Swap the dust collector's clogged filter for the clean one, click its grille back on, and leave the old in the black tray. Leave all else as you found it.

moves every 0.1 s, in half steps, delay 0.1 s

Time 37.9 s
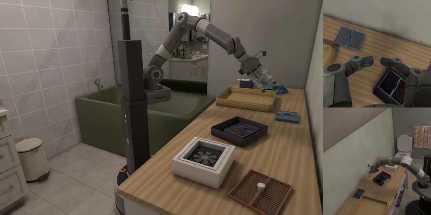C519 R640565525563574475469493405013t500480658i530624657m500517660r470623659e538478614

R478498488 B512500500
R478500489 B512500501
R479500491 B511500501
R481500491 B510500500
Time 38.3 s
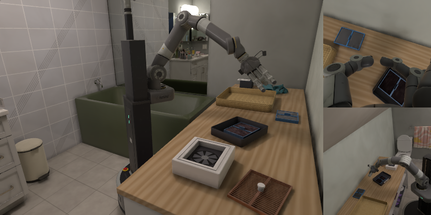C519 R640565525563574475469493405013t500480658i530624657m500517660r470623659e539476614

R483500490 B509500500
R486500493 B509500500
R487500495e499500503 B508500500
R489500494e501500502 B506500500
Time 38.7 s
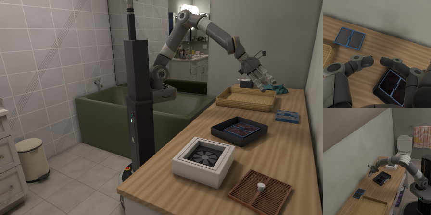C519 R640565526563574475469493405013t500480658i530624657m500517660r470623659e541474615

R491500495e497498499 B505500500
R491498495e497498497 B504500500
R495500498e497498499 B503500500
R496500500e497498499 B502500500
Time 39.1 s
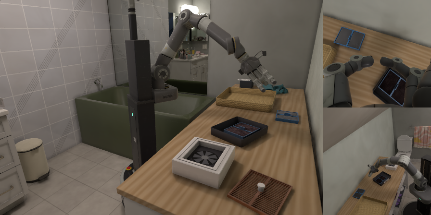C519 R640565525563574475469493405013t500480658i530624657m500517660r470623659e543474616

Re497500499
R503500501
B500500498
R503500503 B500500497
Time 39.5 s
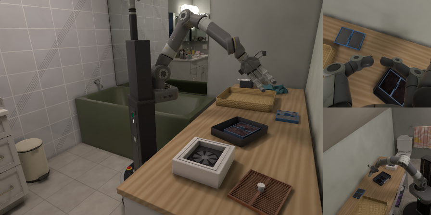C519 R640565526563574475469493405013t500480658i530624657m500517660r470623659e543474616

R502498504 B500500495
R503498507 B500500494
R504500509500498500500 B500500493
R505502513 B500500492
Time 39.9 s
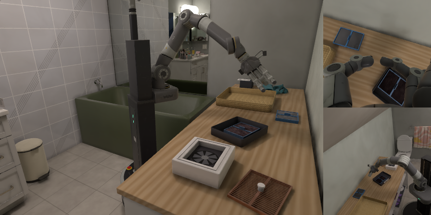C519 R640565525562574474468493405013t500480658i530624657m500517660r470623659e543474616

R506500515500498500500 B500500490
R508500518500496500500 B500500489
R510500520500496500500 B500500488
R511500521500496500500 B500500487
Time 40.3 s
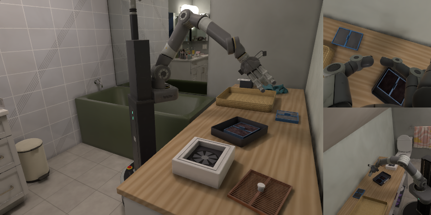C519 R639565523562574473468493406013t500480658i530624657m500517660r470623659e543474614

R513500525500496500500 B500500485
R514500529500494500500 B500500484
R515500531501494502500 B500500484
R516500532503494501500 B500500483
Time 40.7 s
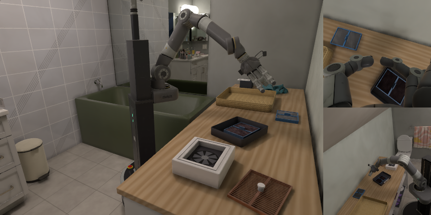C519 R638565522562574473467493406013t500480658i530624657m500517660r470623659e543473613

R517500536500494500500 B500500482
R517498536499492498500 B500500481
R519498540500492500500 B500500480
R519500540500492500500 B500500479
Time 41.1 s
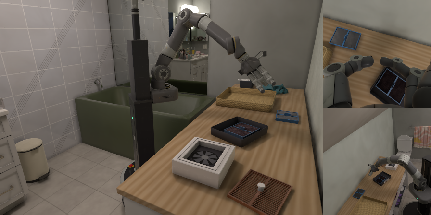C519 R638565521562574473466493406013t500480658i530624657m500517660r470623659e542473612

R522502543500492500500 B500500478
R521500545500492500500 B500500478
R523498545500492500500 B500500477
R524500548502492499500 B500500477
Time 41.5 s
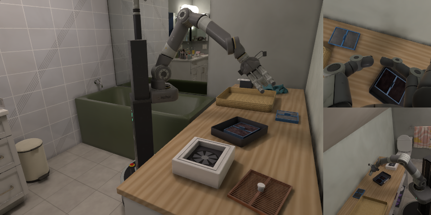C519 R637565520561574472466493406013t500480658i530624657m500517660r470623659e541472611

R524500548502490499500 B500500477
R525500550500490500500 B500500477
R523498549500490500500 B500500476
R525500550500490500500 B500500475
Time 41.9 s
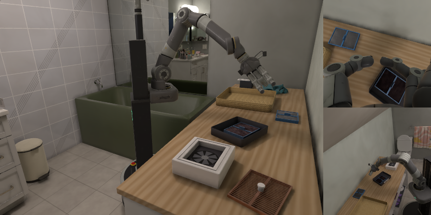C519 R637565519561574472465493406013t500480658i530624657m500517660r470623659e540471609

R525500550500492500500 B500500475
R526500552500490500500 B500500476
R527500554500490500500 B500500476
R526500552500490500500e499500518 B500500476
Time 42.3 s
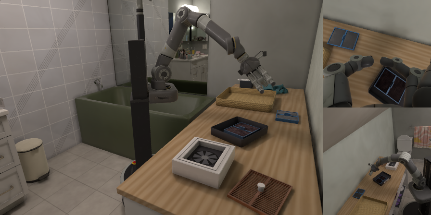C519 R637565519561574472465493407013t500480658i530624657m500517660r470623659e538471608

R526500552500490500500 B500500476
R526500552502490499500 B500500477
R525500550502490499500 B500500477
R524500548500490500500 B500500477
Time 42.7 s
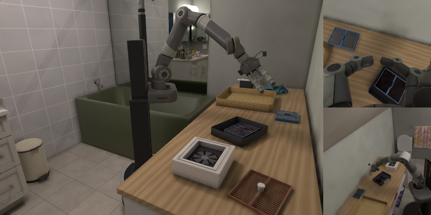C519 R637565519561574472465494407013t500480658i530624657m500517660r470623659e538470606

R524500548500490500500 B500500478
R524500548500492500500 B500500479
R524500548500492500500 B500500479
R524500547500492500500 B500500480
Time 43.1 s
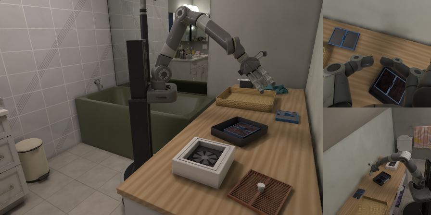C519 R637565519561574472465493407013t500480658i530624657m500517660r470623659e537470605

R521500545500492500500 B500500481
R520498544500492500500 B500500481
R521498541500492500500 B500500482
R520500537502492499500 B500500484
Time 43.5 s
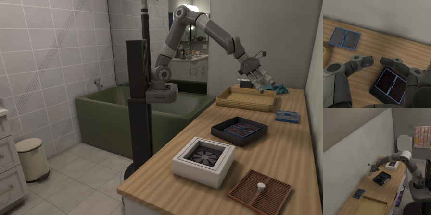C519 R637565520561574472465493407013t500480658i530624657m500517660r470623659e535469605

R518500538502492499500 B500500485
R517500536500492500500 B500500485
R516500534500494500500 B500500486
R515500531500494500500 B500500488
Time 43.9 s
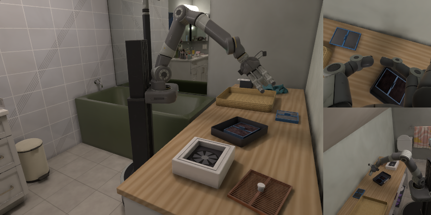C519 R638565521562574473466493406013t500480658i530624657m500517660r470623659e534469603

R514500529500494500500 B500500489
R513500527500494500500 B500500490
R513500525 B500500492
R511500521500496500500 B500500493
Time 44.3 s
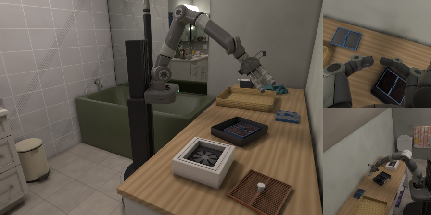C519 R638565522562574473467493406013t500480658i530624657m500517660r470623659e534468603

R508500518 B500500494
R506500515500498500500 B500500496
R505500513500498500500e506502508 B500500497
R506500510500498500500
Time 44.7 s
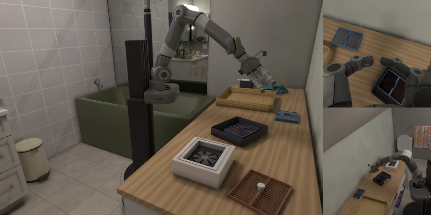C519 R639565523562574473467493406013t500480658i530624657m500517660r470623659e533468603

R506500508
R502500504500498500500
R502500504
R501500502
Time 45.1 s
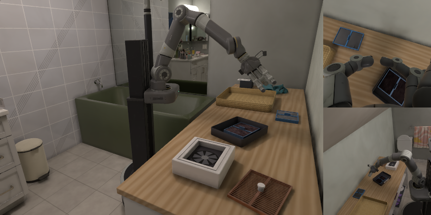C519 R640565525562574474468493405013t500480658i530624657m500517660r470623659e534469604

hold
hold
R511508506502502504500
R527520513503504507500
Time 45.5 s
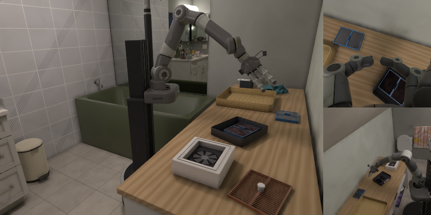C519 R640565525562574474469493405013t500480658i530624657m500517660r470623659e534469604

R543532519505506511500
R552538526505508513500
R562546530507510517500
R572552533508510518500
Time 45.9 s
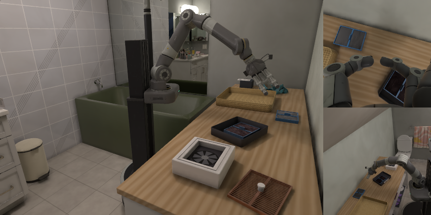C519 R650573530554581474464494407013t500480658i530624657m500517660r470623659e552480614

R575554534508510518500
R572554533508510518500
R572552533507510517500
R572554533507510517500
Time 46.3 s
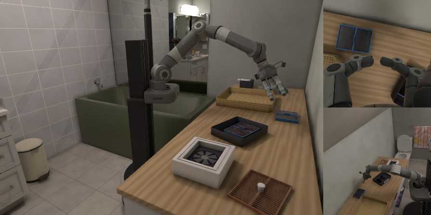C519 R666585537539589476457494410013t500480658i530624657m500517660r470623659e572499619

R570556534506508515500
R569556532505508513500
R564554530505508513500
R558554526506506515500
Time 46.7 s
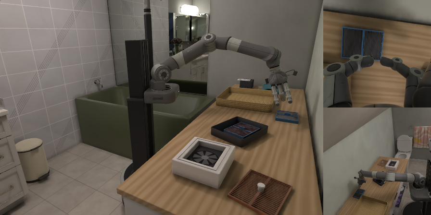C519 R682598545525594478451493413013t500480658i530624657m500517660r470623659e585519614

R548552521508506514500
R537550515507508512500
R524542510505506507500
R510534504
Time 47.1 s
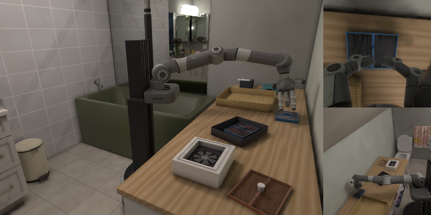C519 R691609549513597481447491416013t500480658i530624657m500517660r470623659e592537601

R503520501502498499500
hold
hold
hold
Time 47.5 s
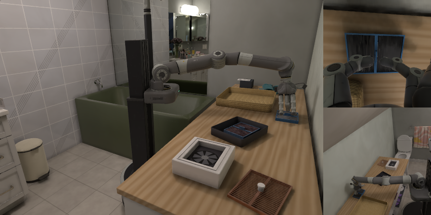C519 R691613549513598482447491416013t500480658i530624657m500517660r470623659e592538600

hold
hold
R500514500
R499528498
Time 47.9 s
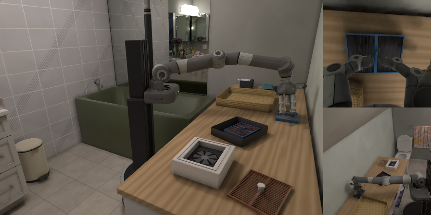C519 R691614549513598482447492416013t500480658i530624657m500517660r470623659e592539601

R499532498
R499524498
R498516501
R500510500
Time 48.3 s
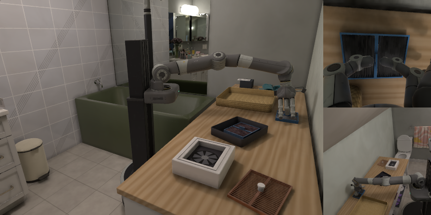C519 R691620549513598482447492416013t500480658i530624657m500517660r470623659e592541601

R500506500
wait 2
Rt500503501m500495500r500502498
Rt500504501
Rm500495500
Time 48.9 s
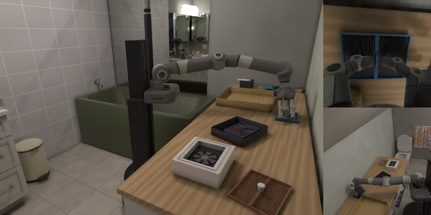C519 R691620549513598482447492416009t500482658i530624657m500515660r470622659e592541601

Rt500504500m500495500
Rt500504500m500495500
Rt500504500m500500499
Rt500499500m500498499
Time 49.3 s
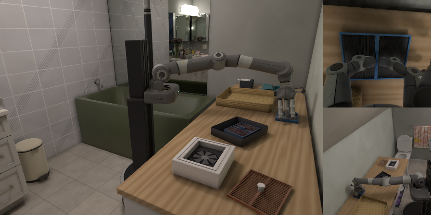C519 R691620549513598482447492416002t500486658i530624657m500510661r470622660e592541601

Rt500500499i500496504m500496497r500500499
Ri500493506r500497502
Ri500493506r500497503
Ri500494504m500496499r500499501
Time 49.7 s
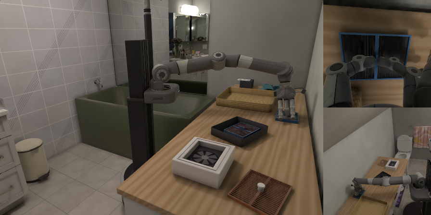C519 R691620549513598482447492416001t500486657i530620661m500510660r470616664e592541601

Ri500494504r500500499
Ri500494504r500499501
Ri500493504r500498501
R500498500r500496503
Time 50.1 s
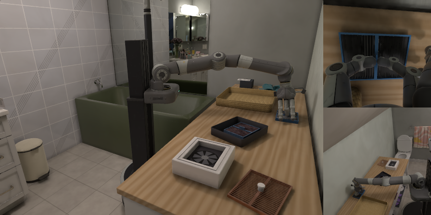C519 R691620549513598482447492416000t500486657i530612666m500509660r470616664e592541601

R500490500i500497502r500499501
R500480500
R500466500
R497448497m500498498
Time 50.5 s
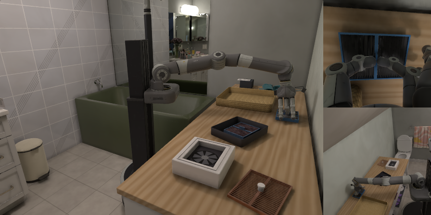C519 R691616549513598482447492416000t500485657i530608669m500509660r470614666e592539601

R493432494497500499500i500501500r500502498e493468509
R481422486i500501499e489458515
R472420479i500501499
R460428467
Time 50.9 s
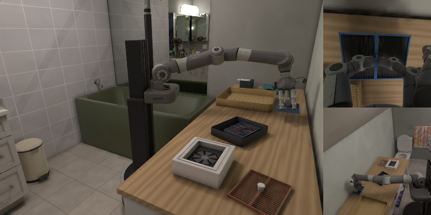C519 R688602547514597481447491416001t500485657i530609669m500510660r470612668e590532603

R447442457498500501500
R439460452
R433474448498502501500
R431486442498502501500
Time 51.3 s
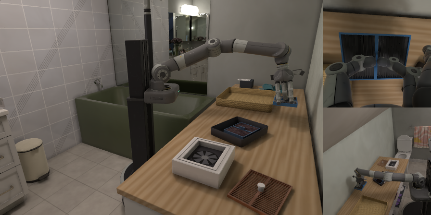C519 R676591537514597480447491416001t500485657i530610668m500510660r470611668e586519606

R431494442498500501500
R431498442498500501500e483468501
R429500443e484472498
R429500443498500501500
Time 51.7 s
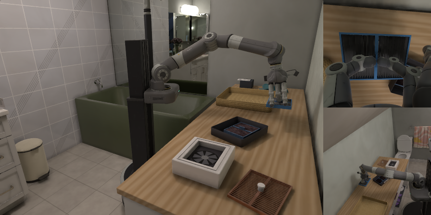C519 R660590524515597479447490416001t500485657i530610668m500510660r470611668e581510607

R431500442
R431498442498502501500
R429498443t500502499m500497499
R429500443
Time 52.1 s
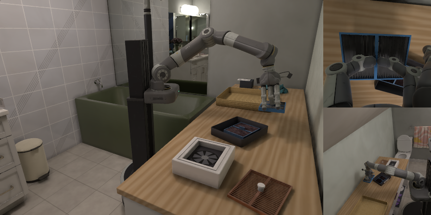C519 R642590510515596478446489416001t500485657i530610668m500510660r470611668e575501603

R429500443498500501500
R431500442
R429498443
R429498443497502499500
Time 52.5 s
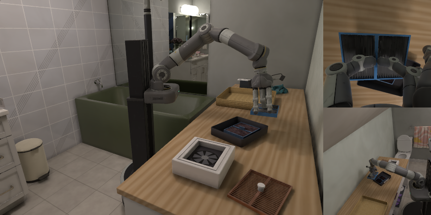C519 R626590497515596478447489416001t500486657i530610668m500509660r470611668e571496596

R431500442e486486471
R429498443e486488467
R431500442e485488463
R429500443e484488461
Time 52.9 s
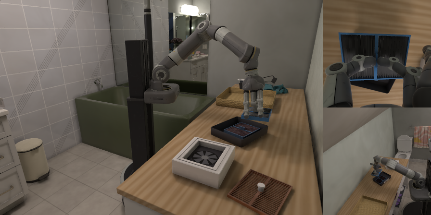C519 R613590486515596476446488417001t500486657i530610668m500509660r470611668e568493591

R429498443498500501500
R431498442497500499500
R429500443
R429500443
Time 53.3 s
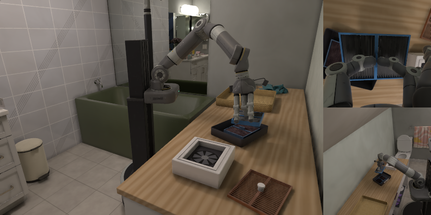C519 R597590473516596476446488417001t500486657i530610668m500509660r470611668e564490582

R431498442498502501500
R431498442
R429498445497500499500
R429500443
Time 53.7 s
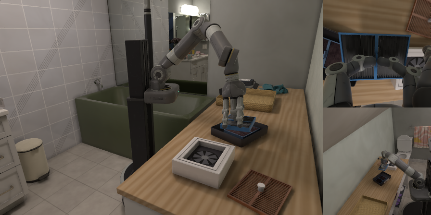C519 R579590459516595475446487417001t500486657i530610668m500509660r470611668e558489569

R429498443
R431498442e482510451
R429500443e482512451
R429502443497502499500
